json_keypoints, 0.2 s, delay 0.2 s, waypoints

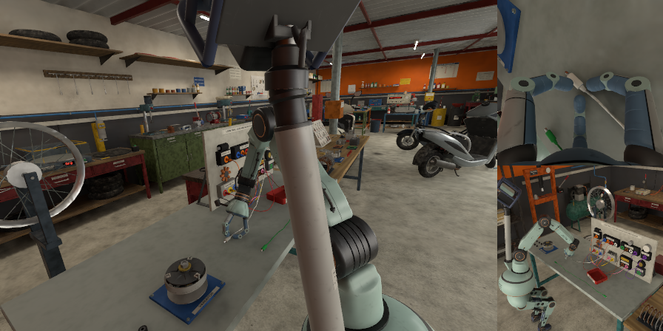R 404 -46 808, -7 59 -80, 11 -80 -60, 22, tips 0 -19 133, 16 9 132, -17 9 132. Base. Camera -187 489 1333, 63 -72 -28, -76 -65 -5
{"arm": {"points": [413.0, -116.6, 904.6, 401.8, -28.9, 820.8, 406.3, -62.4, 795.7], "thumb": [0.0, -19.5, 132.7], "index": [16.5, 9.0, 132.4], "middle": [-16.7, 8.9, 132.2]}, "base": [0.0, 0.0, 0.000]}

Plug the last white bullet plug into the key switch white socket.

{"arm": {"points": [412.6, -115.4, 903.1, 402.6, -33.0, 815.2, 405.7, -56.7, 797.6], "thumb": [0.0, -12.2, 132.8], "index": [11.1, 6.1, 132.5], "middle": [-10.5, 6.0, 132.6]}, "base": [0.1, -0.2, 0.000]}
